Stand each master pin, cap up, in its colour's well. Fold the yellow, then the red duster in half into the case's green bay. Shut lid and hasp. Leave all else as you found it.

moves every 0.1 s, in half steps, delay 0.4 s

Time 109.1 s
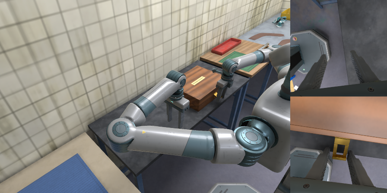C538 R612729520494600506574500567044e696662544 L526693433500600500433500574060e472639369

R503472495
hold
hold
hold
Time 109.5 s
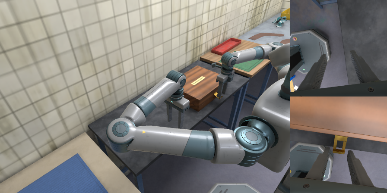C538 R613719520499600501574500567044e695658545 L526693433500600500433500574060e472639369

R502498498500500500469
hold
hold
hold
R500504498
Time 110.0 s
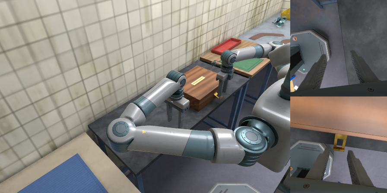C538 R613717520500600500574500567044e694657545 L526693433500600500433500574060e472639369

R500524500
R500548500
R502568498e497528497
R500578498e497530497
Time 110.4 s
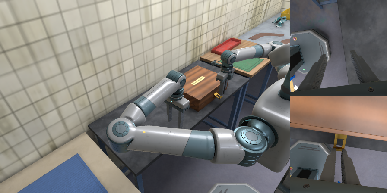C538 R613717520500600500574500567013e694657545 L526693433500600500433500574060e472639369

R498574502502500500500
R493562506
R490542510
R490532510
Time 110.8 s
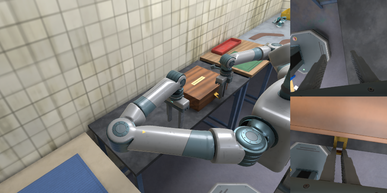C538 R613725520500600499574500567013e694660545 L526693433500600500433500574060e472639369

R480510523
R478500523
R483498518
hold
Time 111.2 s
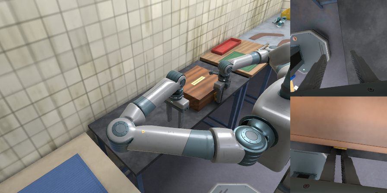C538 R612735521500600500574500567013e693664544 L526693433500600500433500574060e472638369

hold
hold
hold
R512488487500500502540
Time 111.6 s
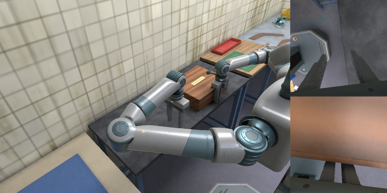C538 R609736525501600500574500567013e691665545 L526693433500600500433500574060e472638369

R526476470500500502540
R535448462500500502540
R533422464502500500527
R523402475
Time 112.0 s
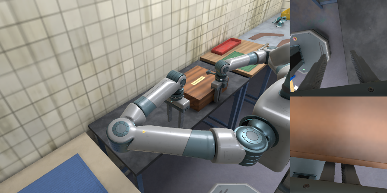C538 R609736525501600499574500567013e691665545 L526693433500600500433500574060e472638369

R514396481500500500500
R508402488e497452503
R506418491e497456503
R507446492
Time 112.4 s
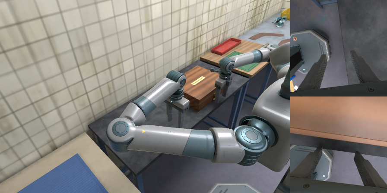C538 R614727520500600500574500567080e694662544 L526693433500600500433500574060e472638369

R505472495
hold
hold
hold
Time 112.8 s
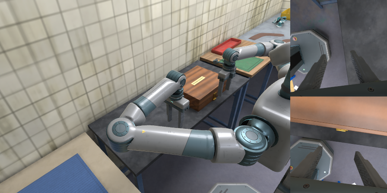C538 R615713518500600500574500567080e695654545 L526693433500600500433500574060e472638369

R500498498
hold
hold
hold
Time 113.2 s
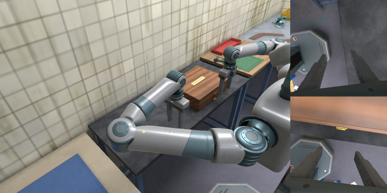C538 R615710518500600500574500567080e695652545 L526693433500600500433500574060e472639369

hold
hold
hold
hold
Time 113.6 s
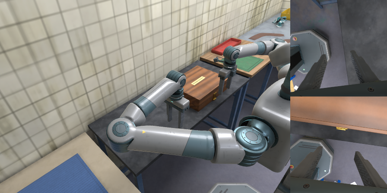C538 R615710518500600500574500567080e695652545 L526693433500600500433500574060e472639369

hold
hold
hold
hold
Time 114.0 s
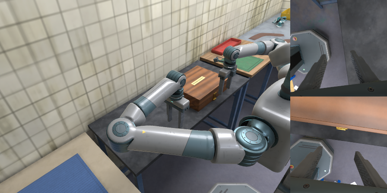C538 R615710518500600500574500567080e695652545 L526693433500600500433500574060e472639369

done
